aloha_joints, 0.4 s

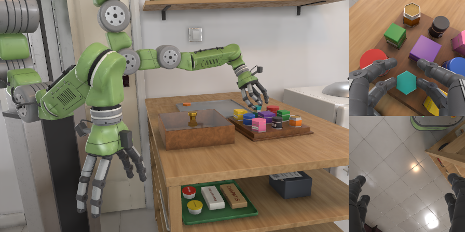R joints 10 -24 75 64 115 153 14, 451 -266 927, 0 0 -100, -1 100 0, 126, tips 18 -74 147, 18 74 147, -18 74 147, -18 -74 147. L joints 49 11 69 15 62 -97 52, 554 543 940, 55 -17 -82, -29 -96 0, 31, tips 18 24 146, 18 -23 147, -18 -24 147, -18 24 147. Torso joints 729. Base. Camera 830 -648 1226, -49 83 -27, 87 50 -4
[0.858, 0.188, 1.207, 0.265, 1.075, -1.690, 0.908, 0.25, 0.018, 0.024, 0.146, 0.018, -0.023, 0.147, -0.018, -0.024, 0.147, -0.018, 0.024, 0.147, 0.183, -0.427, 1.318, 1.114, 2.013, 2.673, 0.252, 1.00, 0.018, -0.074, 0.147, 0.018, 0.074, 0.147, -0.018, 0.074, 0.147, -0.018, -0.074, 0.147, 0.729, 0.000, 0.000, 0.000]

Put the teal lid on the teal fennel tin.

[0.857, 0.189, 1.176, 0.269, 1.064, -1.659, 0.882, 0.37, 0.018, 0.033, 0.146, 0.018, -0.033, 0.147, -0.018, -0.030, 0.146, -0.018, 0.030, 0.146, 0.183, -0.426, 1.317, 1.113, 2.013, 2.673, 0.252, 1.00, 0.018, -0.074, 0.147, 0.018, 0.074, 0.147, -0.018, 0.074, 0.147, -0.018, -0.074, 0.147, 0.729, 0.000, 0.000, 0.000]
